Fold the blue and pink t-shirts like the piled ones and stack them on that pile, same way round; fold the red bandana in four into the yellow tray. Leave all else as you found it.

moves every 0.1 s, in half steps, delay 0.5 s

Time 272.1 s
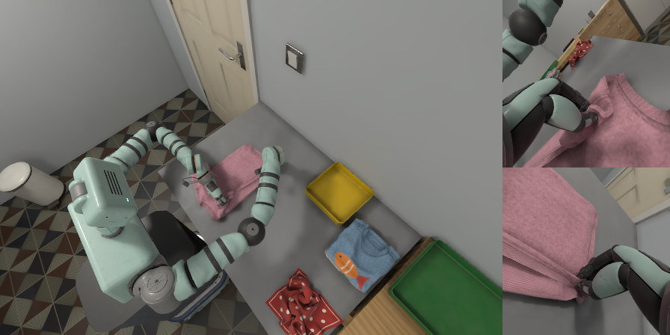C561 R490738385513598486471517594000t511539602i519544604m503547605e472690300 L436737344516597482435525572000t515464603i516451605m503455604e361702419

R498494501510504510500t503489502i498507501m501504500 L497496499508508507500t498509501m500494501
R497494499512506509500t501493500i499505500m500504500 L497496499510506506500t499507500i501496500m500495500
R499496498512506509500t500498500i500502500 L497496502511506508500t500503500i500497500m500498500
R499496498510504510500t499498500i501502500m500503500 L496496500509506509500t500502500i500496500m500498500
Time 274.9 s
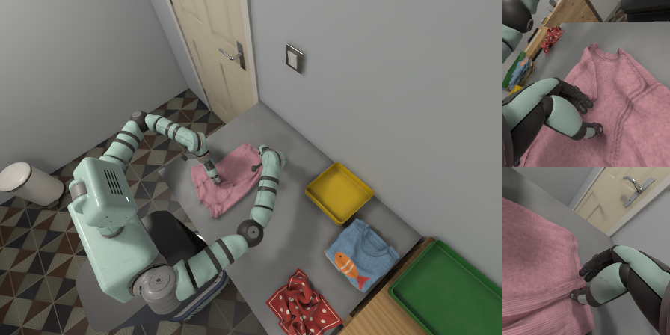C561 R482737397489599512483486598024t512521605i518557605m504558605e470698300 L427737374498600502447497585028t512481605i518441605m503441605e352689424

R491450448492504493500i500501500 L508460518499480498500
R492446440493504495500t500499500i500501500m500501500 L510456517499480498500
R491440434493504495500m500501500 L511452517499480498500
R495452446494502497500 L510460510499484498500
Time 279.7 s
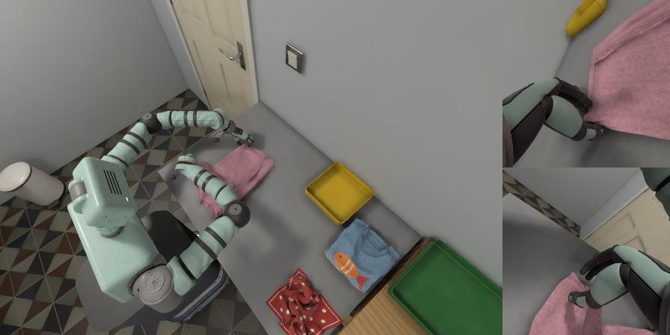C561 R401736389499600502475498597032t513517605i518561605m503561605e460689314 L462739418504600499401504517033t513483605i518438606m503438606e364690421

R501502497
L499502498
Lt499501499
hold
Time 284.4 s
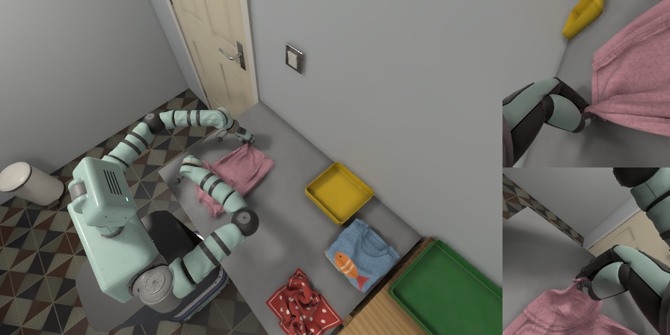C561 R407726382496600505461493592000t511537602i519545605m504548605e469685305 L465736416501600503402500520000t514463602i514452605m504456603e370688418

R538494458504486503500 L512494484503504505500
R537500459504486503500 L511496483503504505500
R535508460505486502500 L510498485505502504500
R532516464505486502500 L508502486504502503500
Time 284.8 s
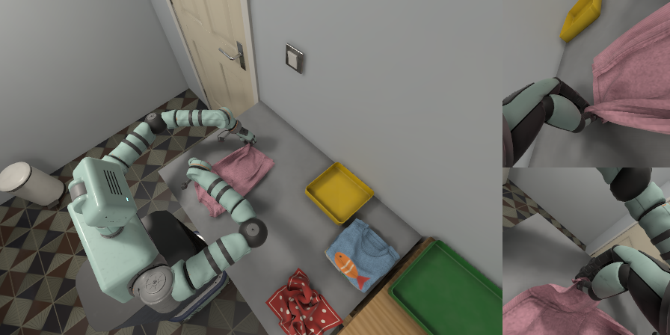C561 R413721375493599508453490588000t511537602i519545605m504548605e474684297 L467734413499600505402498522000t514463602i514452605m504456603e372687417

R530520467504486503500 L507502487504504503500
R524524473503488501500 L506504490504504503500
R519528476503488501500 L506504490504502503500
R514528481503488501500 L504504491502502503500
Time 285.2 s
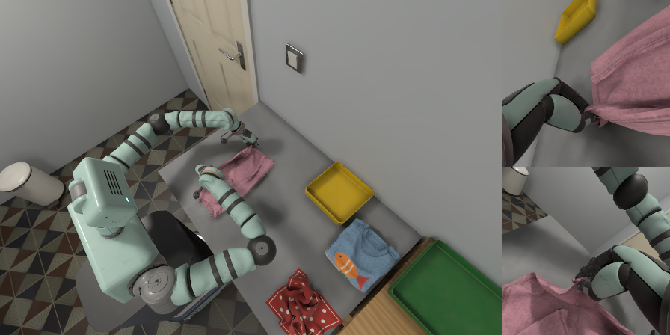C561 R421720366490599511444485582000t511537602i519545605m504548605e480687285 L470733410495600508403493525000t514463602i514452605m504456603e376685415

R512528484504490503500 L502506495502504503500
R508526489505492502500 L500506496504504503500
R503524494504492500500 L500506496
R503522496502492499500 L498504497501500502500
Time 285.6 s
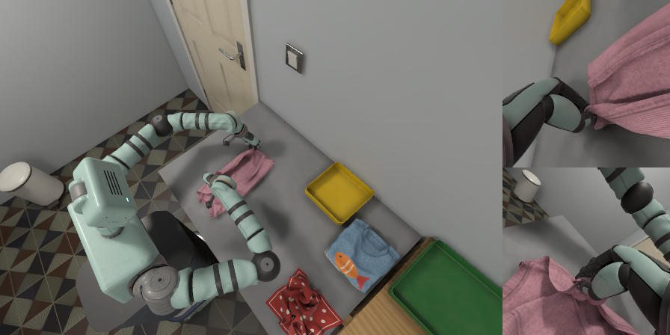C561 R428727359487598513436481574000t511537602i519545605m504548605e482695272 L472735408493599512404490527000t514463602i514452605m504456603e380686412

R501518497500494500500 L497502499501502502500
R498508497
hold
R497498499502500499500
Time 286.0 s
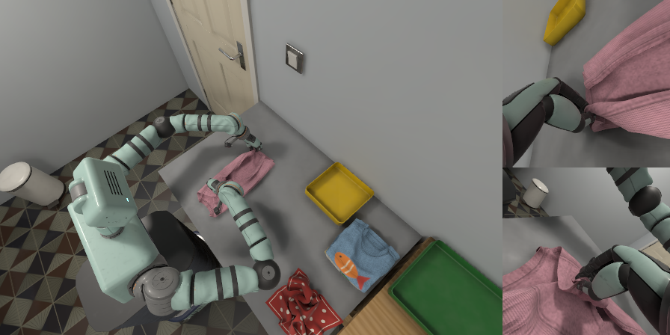C561 R430733357485598516431478569000t511537602i519545605m503548605e482700268 L473737407491599513405488529000t514463602i514452605m504456603e382686411

hold
hold
R504496495 L502498495
R510496492 L504498491
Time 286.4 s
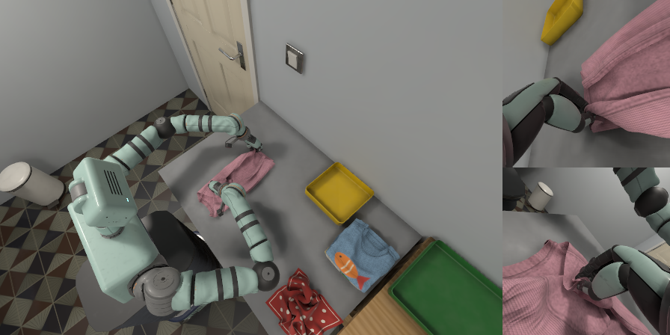C561 R430736356484598516429478567000t511537602i519545605m503548605e481702268 L473737407490599514405487529000t514463602i514452605m504456603e382687410

R511498491 L506496490
R510498492 L504496491t502482491i503516493m500503498
R506496494497498499500t504515493i498488494m500492496 L503496494496498497500t501487494i503513495m500502499
R504496495495496496500t503503499i498497498m500498498 L501496497494498494500t500489495i501512495m500501499
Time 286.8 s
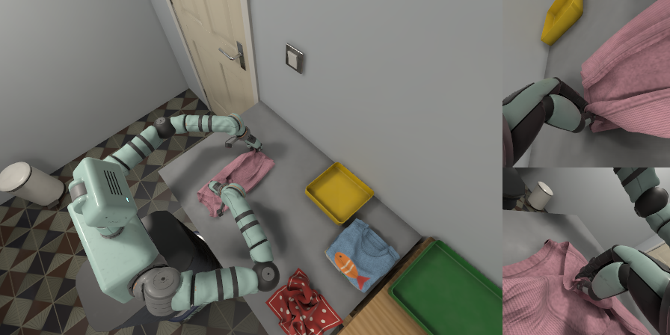C561 R431736356485597516429478567000t511537602i519545605m503548605e481703267 L473738407490599514405487529000t514463602i514452605m504456603e383687410

R503496496493496492500t502494502i499503501m500501500 L499496498492500493500t498493497i496509497m500499500
R501496497492496490500t502491502i498505501m501502500 L499494498491500491500t498502500i498502499m500496501
R499496498492494490500t502490502i499506500m501503500 L499494498490498490500t498509502i499498500m500493502
R499498498493494492500t501493501i499504500m500502500 L500494500488498491500t498510502i500497500m500493502
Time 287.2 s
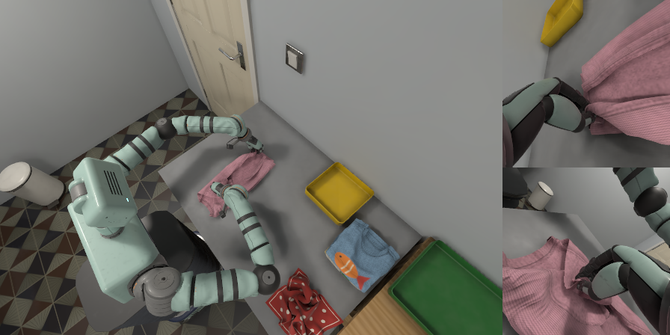C561 R433736355485598516429478567000t511537602i519545605m503548605e481703266 L475737405491599514405487529000t516462602i519452605m504456603e384687409

R499496498493494492500i500504500m500503500 L500494500489498492500t498511502i500495500m500494501
R499496498492496490500m500503500 L498494501491500491500t499506501
R499496498492496490500t500497500i500503500m500504500 L500494500490500490500t500504500i500497500m500497500
R499496498493494492500t500498500 L499494498490498490500t500502500i500497500m500497500
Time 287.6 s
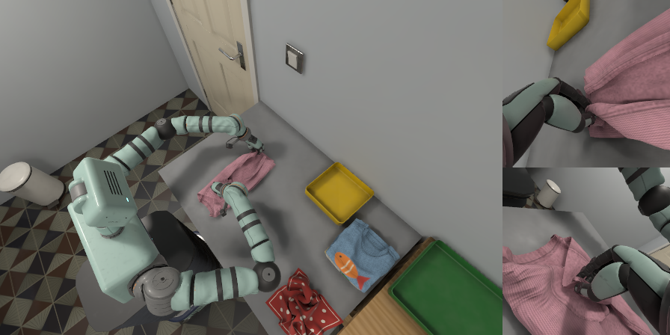C561 R434736354490599510425486565007t513529604i518549605m504550605e482699268 L475737405497600506404495529000t514465603i518452605m504453604e382689411

R501496497493494492500t500496500i500503500m500504500 L499494498489498492500t500503500i500497500m500497500
R502496495491496491500t500498500m500502500 L500494500489500492500t500503500i500497500m500497500
R502496495493496492500t500496500i500504500m500503500 L502496499491498491500t500503500i500497500m500497500
R503498496494496494500 L501498497491498491500
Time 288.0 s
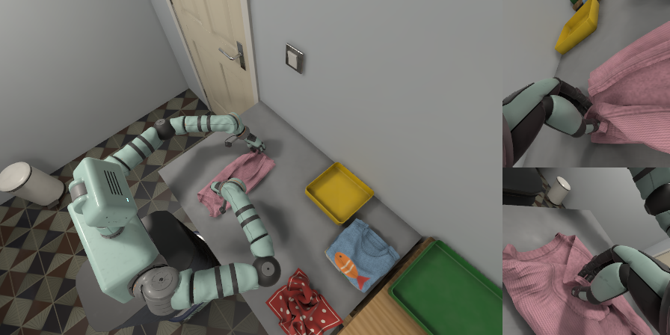C561 R434736354496600504422495562015t513525605i518553605m504553605e482696272 L476736405503600498404504528016t512475604i518447605m504447605e380691412

R508498493495496496500i500502500m500502500 L503496494
R512496493 L504496491
R521496493 L508498489
R527498492 L509498488
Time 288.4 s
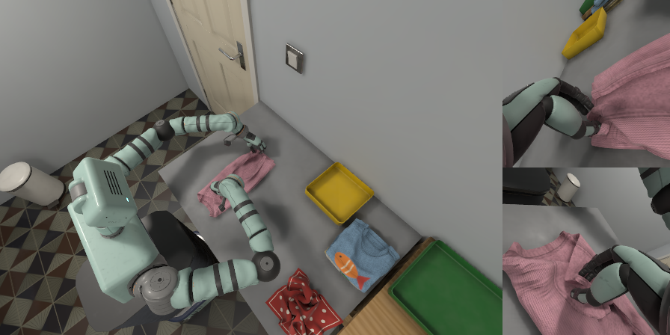C561 R435735353501600499420502560021t513523605i518556605m504556605e482693274 L477736405509599490404511527021t512477604i518444605m504444605e378693412

R527498492 L509496488e517496490
R527498492 L509496488e517494490
R526498490 L509496488
R526496490 L508496486
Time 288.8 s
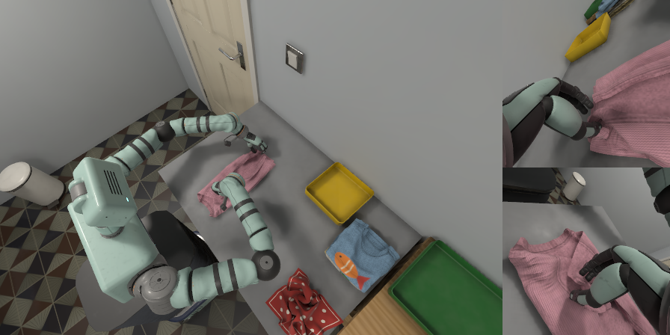C561 R438735352504600497419505558026t513520605i518559605m504558605e482691275 L478736404512598487405515526024t512479604i518442605m504442605e378695412

R525496488 L510496485
R527496487 L511496487
R525498488 L509496488
R524498489 L506496490
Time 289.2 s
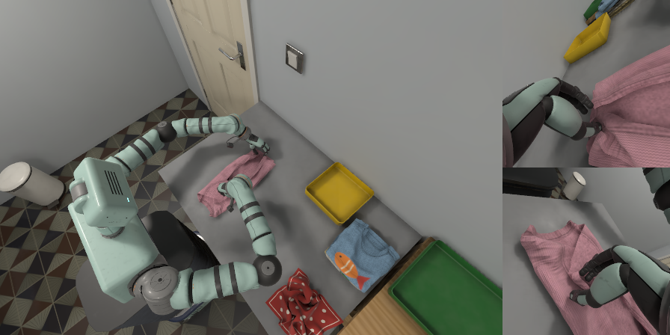C561 R444736350504600497419505558026t513520605i518559605m504559605e483692271 L481736402511599487405514526024t512479604i518442605m504442605e381694411

R517496490500504500500 L501496493503498501500
R512494489500508500500i500501500m500501500 L497494495504498503500t500501500i500499500m500499500
R509488488503512501500 L485490494505496504500
R508484489503516501500t500499500 L476482493506494506500t500502500i500498500
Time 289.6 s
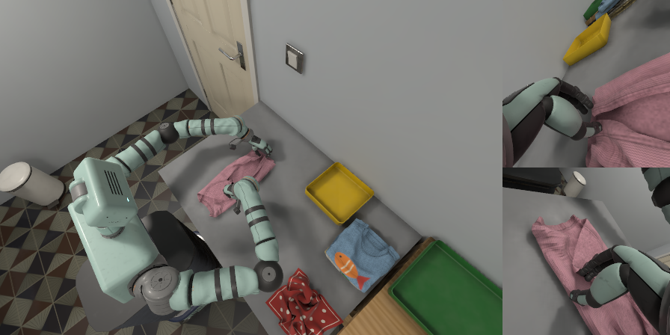C561 R451736348504600497419505558026t513520605i518559605m504559605e484691266 L484736399511599487405514526024t512479604i518442605m504442605e384694408

R506480490501518502500 L465474490507492508500
R506474490501520502500t500499500i500501500m500501500 L453470489507492508500m500499500
R504470491504520503500t500499500 L444466490507494508500
R501466490504518503500t500499500 L437460489507494508500t501502500i500499500m500498500
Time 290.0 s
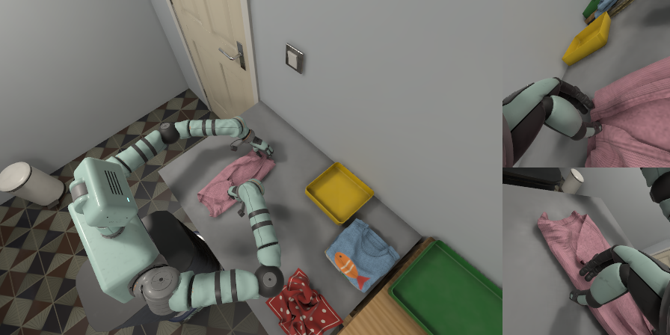C561 R454735346503600497421505561026t513520605i518559605m504559605e484691264 L484736398510599489404513525025t512479604i518442605m504442605e385693408

R500462491501518502500t500499500 L428458490507492508500
R497464490501516502500 L428458490507494508500
R494476494501510502500 L453472494
hold
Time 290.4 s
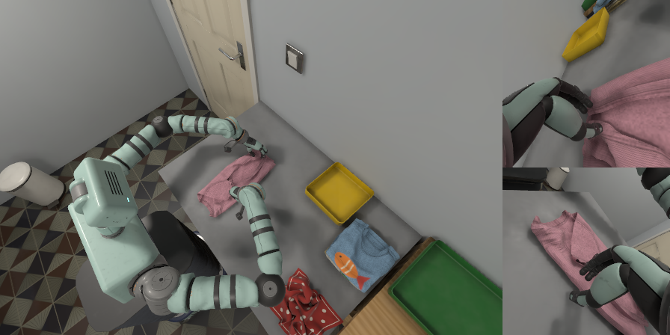C561 R456730343501600499432502573028t512519605i518560605m504560605e484687257 L474730396505600495402506519028t512480604i518440605m504441605e377685415

R500498500 L497498499499500503500
L500498500
hold
hold
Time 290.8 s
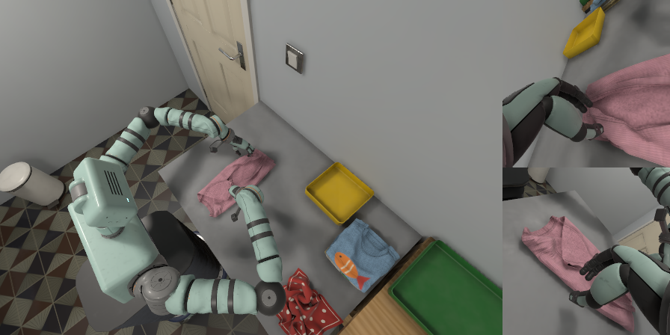C561 R456723342500600500441500581029t512518605i518560605m504560605e484683253 L461723395501600500401501515031t513482604i518440605m504439605e367678420

hold
L496496497
R497496499
L497496499
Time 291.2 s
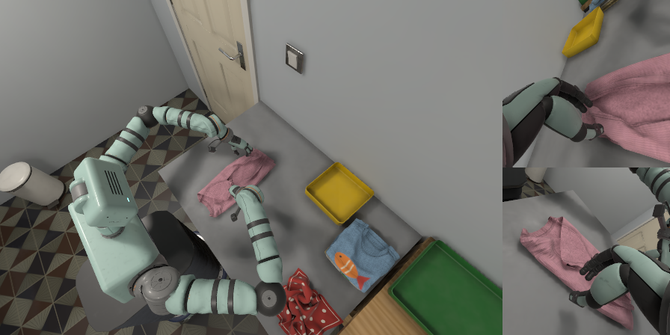C561 R456723342500600500441500581029t512518605i518560605m504560605e484683253 L461723395500600500401500515031t513482604i518440605m504439605e367678420

hold
hold
R497496499 L497494499
R497486499e497496502 L497484499e502494495
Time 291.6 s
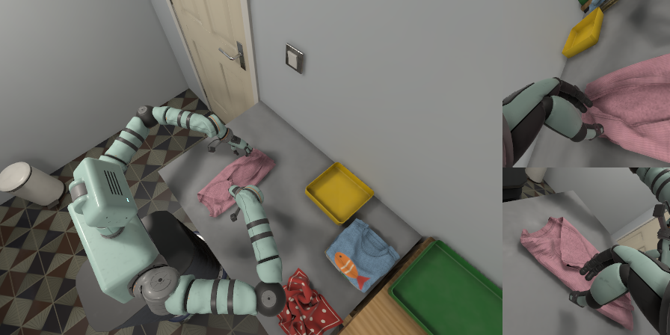C561 R456723342500600500441500581029t512518605i518560605m504560605e484683253 L461723394500600500401500515031t513482604i518440605m504439605e367677420

R496468497502500499500e491484500 L496466497502500499500e500484488
R495452496e486470499 L495450496e498474485
R495444496e485464502 L495444496e499470482
R497446499e486462503 L498444497e501470481
R498456501e486466503 L499456498500500500500e501474481
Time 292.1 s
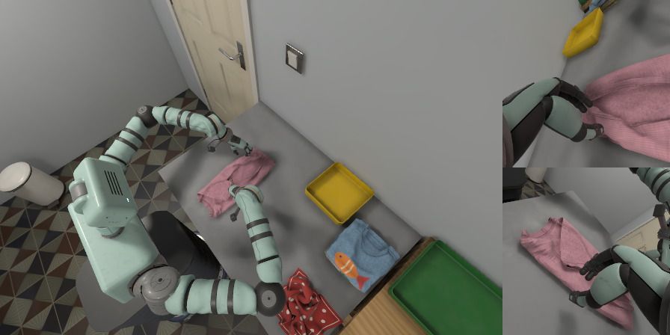C561 R456722342500600500441500580029t512518605i518560605m504560605e484683253 L461721395500600500401500515031t513482604i518440605m504439605e367677420

R500462500499500498500e486468503 L500462500e499472482
R500462500e486466503 L500464500e501472481
R500462500e486466503 L498462501e501474481
R498460501e486468503 L497462499e501474481
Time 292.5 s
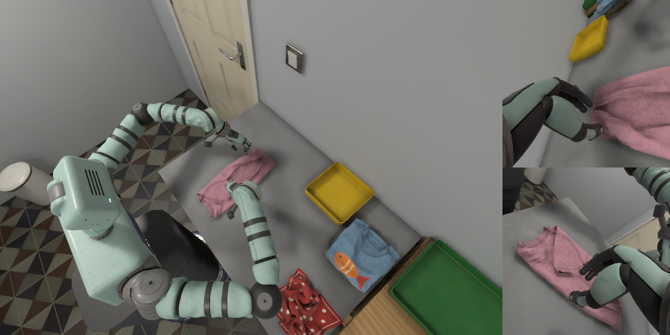C561 R455711341500600501441500580029t512518605i518560605m504560605e481674252 L460709394500600501401500515031t513482604i518440605m504439605e366669416

R497466499e486472503 L497468499e503478480
R500478500499500503500e486480503 L500480500e504488482
R500494500e493496504 L500494500498500501500e507504487
Re497506504
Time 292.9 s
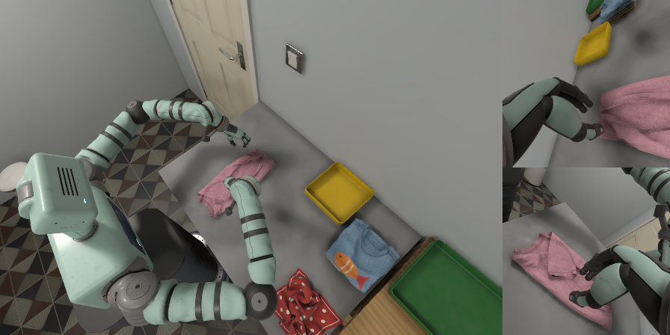C561 R456703342501600500441500581029t512518605i518560605m504560605e479668252 L460702394500600501401500515031t513482604i518440605m504439605e365664414

hold
hold
hold
R493500495501508497500 L483500491501496497500
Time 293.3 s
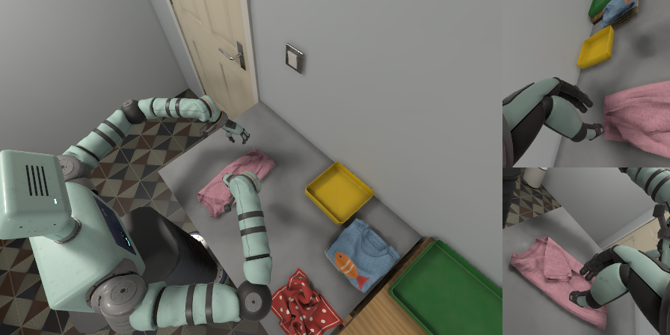C561 R456698342499600500441500580029t512518605i518560605m504560605e476661252 L461697394500600500401500515031t513482604i518440605m504439605e365659410

R486510492502514499500 L470508487501494497500
R483516489502516499500 L463512486502494499500
R483518489500518500500t500499500i500501500m500501500 L461514483500492500500
R480520488501522502500 L457516480499490498500
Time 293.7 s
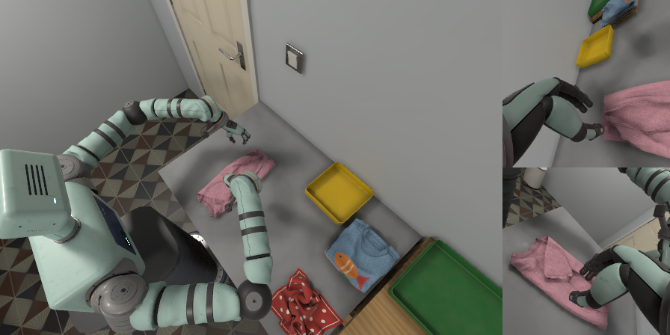C561 R456699342499600500441500580029t512518605i518560605m504560605e475662252 L461698395500600500401500515031t513482604i518440605m504439605e365660409

R480522488503524501500 L454518480499490498500
R479524487502524499500 L452520476499490498500
R477526488502526499500 L451522474499488498500i500499500
R475528489502528499500 L450524473499488498500
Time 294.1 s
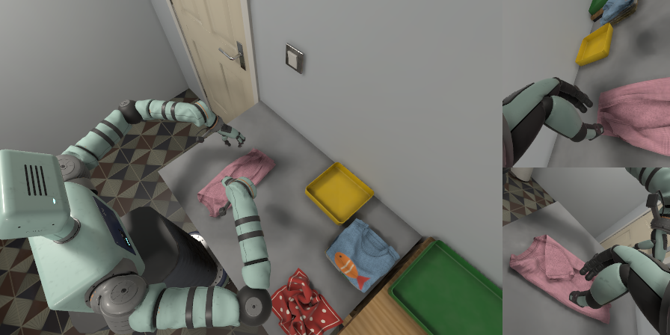C561 R453702340500600500449500586029t512518605i518560605m504560605e475663249 L455700392501600501401501511031t513482604i518440605m504439605e361661412

R475528489502530499500 L450528471501488497500
R475530489501532502500 L449530466501486497500
R474530489501532502500 L452528463499486498500t500501500m500499500
R475528491502532499500 L455530461499486498500
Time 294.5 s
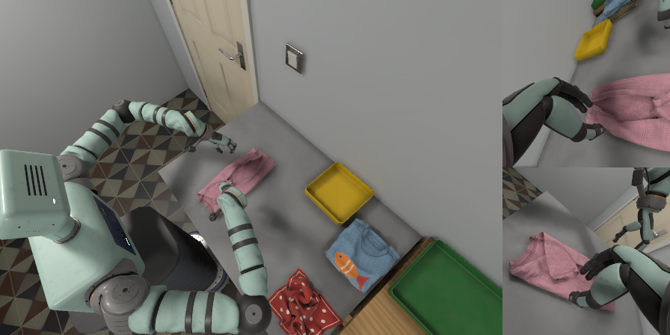C561 R449708338500600502468498595031t512518604i518561605m504561605e475665244 L444706387503600500400503501031t513482604i518439605m504439605e350663416

R477528492502532499500 L455532461499486498500
R474528494503530501500 L457532455502488499500
R472528495502526499500 L457532448502490499500
R472526495502522499500 L458530445501490497500
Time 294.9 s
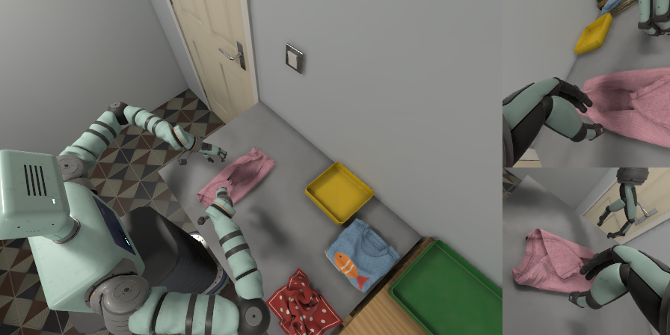C561 R443716335500600503492497600031t512518604i518561605m504561605e473671243 L433713380505600501401505491031t513482604i518439605m504439605e344667417

R471526498502520499500 L458532445499490498500
R472524499502520499500 L463532450499492498500
R477522499502520499500 L469530456502492499500
R483524498500520500500 L475528463502492499500
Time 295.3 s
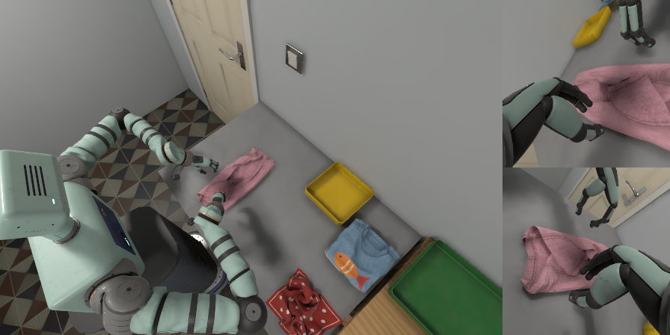C561 R438722334501600504514496599031t512518604i518561605m504561605e471680245 L424721370507600502402507482032t513483604i518439605m504438605e342675415

R487524498500518500500 L483528473500492500500
R493524499502512499500 L489528483499494498500
R496524500502506499500 L493526492e498516492
R497522499 L495524496e500508496
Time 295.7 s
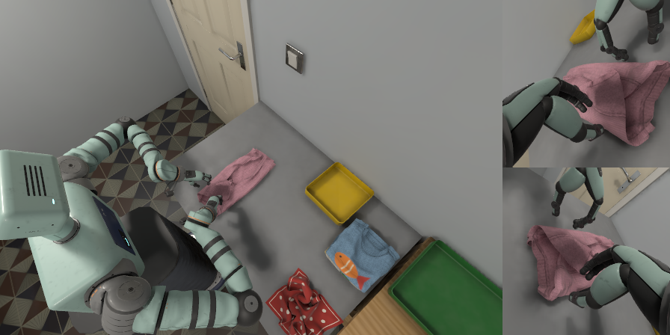C561 R433728334502600505529495596031t512518604i518561605m504561605e467689248 L416728360508600502404509475032t513483604i518439605m504438605e342686411

R499520498500502500500 L496522497
R499518498 L497518499
R499516498 L499514498
R499510498 L499508498
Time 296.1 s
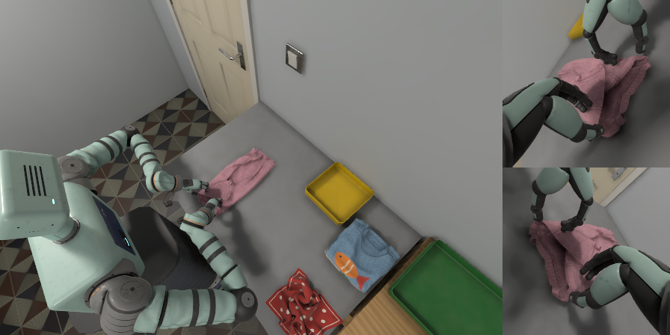C561 R431734334503600505538494592031t512518604i518561605m504561605e464696249 L413735356509600503405509471032t513483604i518439605m504438605e342693408

hold
hold
Rt501499500 L499502498500498500500
Ri500501500m500501500
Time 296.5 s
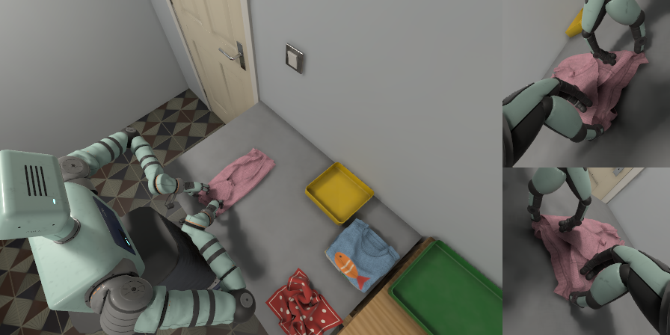C561 R431739334503600505539494592031t512518604i518561605m504561605e463697248 L413739356509600503405509471032t513483604i518439605m504438605e341694407

Rt501499500 Lt500501501
Ri500499500 Lt501499501i500501501m500502501
R500500500t501504500i500497500m500498500 L500500500t501495500i499503500m500502500
Rt501510499i500493499m500496500 L501502502t502487497i499508498m500505499
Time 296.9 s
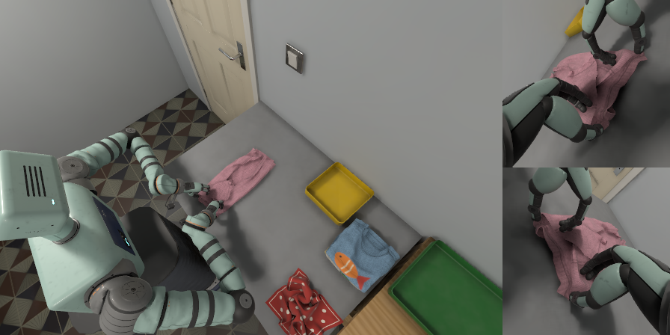C561 R431739334503600505539494592031t512518604i518561605m504561605e462698248 L413739356509600503405509471032t513483604i518439605m504438605e341694407

R501500502t502517496i500489498m500494499 Lt502479494i499514497m500508498
Rt502524492i499484495m500491497 L500500500t502480494i500513497m500508498
R500498500m500492498 L500498500i500510497m500507498
R498498501t500510497i500492498 L500498500i500506498m500505499
Rt500505499 L500498500t500495499i500505499
R500498500t500506498m500497499 L502498499m500503500
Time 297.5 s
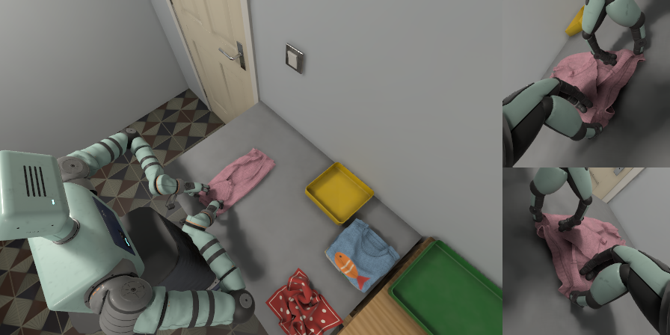C561 R431739334503600505539494592026t513520604i518559605m504560605e462698248 L413740356509600503405509470025t513478604i517442605m504440605e341695407

R501498502t500506498i499493498m500496500 Lm500504500
Rt500507498 L501498502t500493498i500507498m500504500
R501498502i499493498m500496500 L501498502m500504499
Rt500511496i500490497m500495499 Lt500490496i499509497m500505498
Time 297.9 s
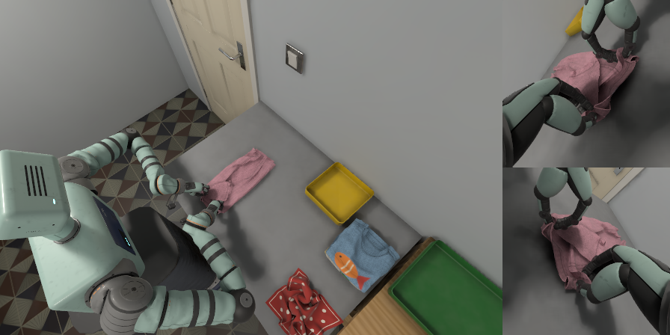C561 R432740335503600505539494592002t514536601i517549603m504552603e462698248 L414740356509600503405509470003t515464601i517451603m504447603e341695407

Rt501512495m500495498 L502500499t500488495i499510496m500506498
R501498502t501515493i500487495m500493497 L503500501t500485493i499512495m500506498
Rt501517492i499486494 Lt501483492i499514494m501507498
R501498502t501518491m501493497 L501498502t501482491i499515494
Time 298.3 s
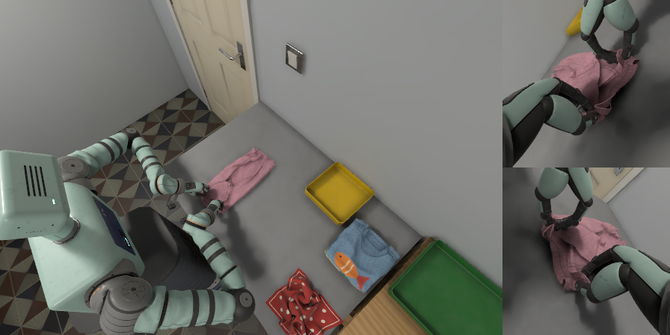C561 R432740335503600505539494592002t514535601i517549604m503551604e462698249 L414740356509600503405509470002t515464602i518451604m503449604e341695407

Rt501519491i499485493m501493497 Lm501507497
R499500503i500484493 L501500502t502481491i501516494
Rt502519491m500493497 Li501516493m500507497
Rt501520490m500492497
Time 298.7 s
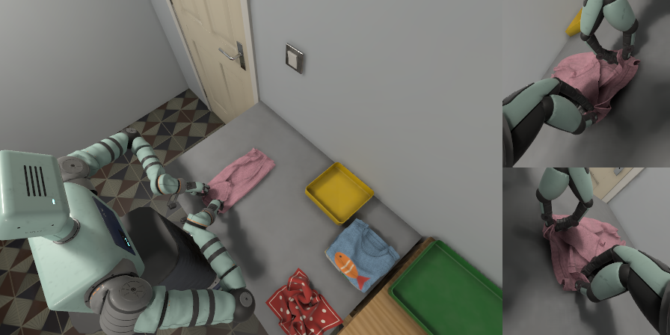C561 R432739336503600505539494592001t515535602i518548604m503549604e462698249 L415740356509600503405509470000t515464602i517451604m503451604e342694407

Lt501480490i498517493m500507497
Lt501480490
L500500500m500507497
hold
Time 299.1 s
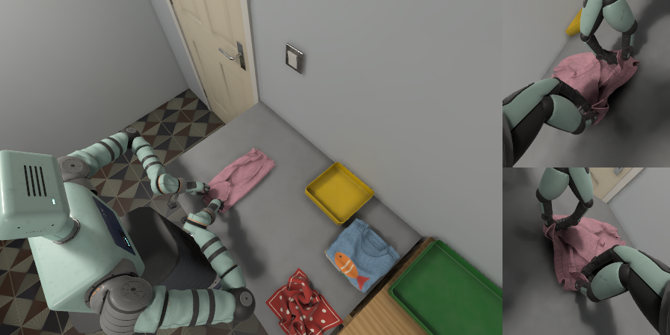C561 R433740336503600505539494592000t515535602i520548604m504549604e462698249 L415740357509600503405509470000t515464602i518451605m504452604e342694407

Lt501479489i499517492m500508497
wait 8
R499486498 L498486501
R499472498 L498472501
R502460499t500521490e514476508 L500462500i499518492
R502452499 L500454500t501478489
R502448499i495484493m501492496 L498448501e514470513
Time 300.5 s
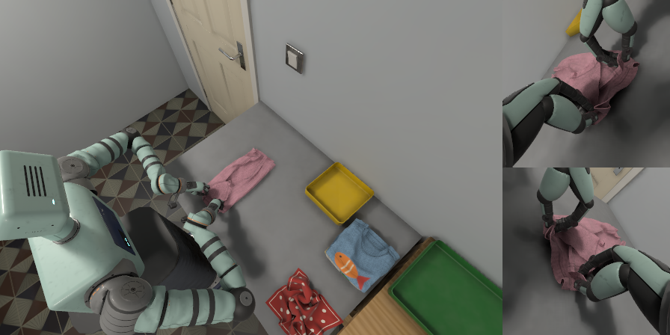C561 R433739336503600505539494592000t516535602i521548604m503548605e462698249 L415740356509600503405510470000t515464602i518452605m503453604e342694407

R500444500 L498444501
R504442503m500491496 L501440502
R505440504t500521489i496483492m500491496 L504440503
R504442503 L505442504
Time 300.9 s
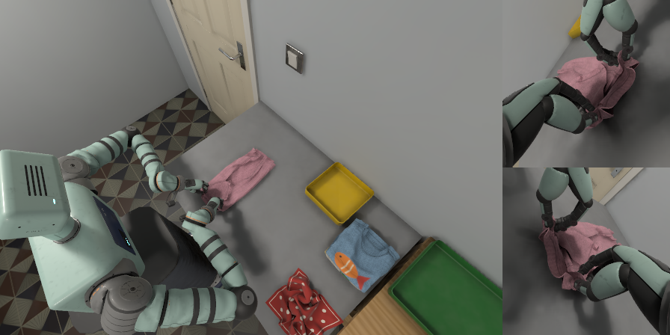C561 R433732336503600505539494592000t516535602i522548605m503548605e465694251 L415732357509600503405509470000t514464602i516451605m503454604e343691408

R505444504t501522489 L506444506
R506448506i498482492 L505448504
R505452504 L505452504
R505458504 L506458506
